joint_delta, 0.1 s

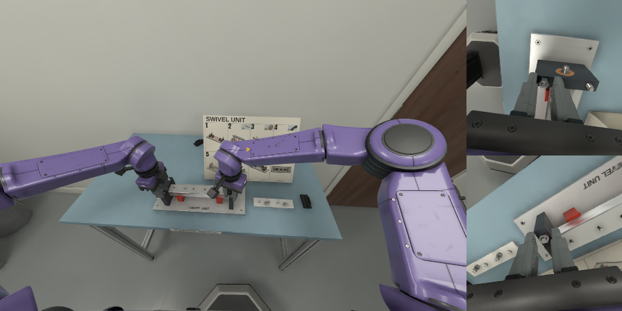R joints 116 13 63 100 90 79 -103, 438 13 963, 0 0 -100, 39 92 0, 23. L joints 127 62 47 116 75 89 103, 450 279 963, 0 0 -100, 99 -12 0, 23. Torso joints 762. Base. Camera 131 1 1481, 71 1 -71, 1 -100 0

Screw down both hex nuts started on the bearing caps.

R495499502495500505190500 L483506516500489507804500 B500500500
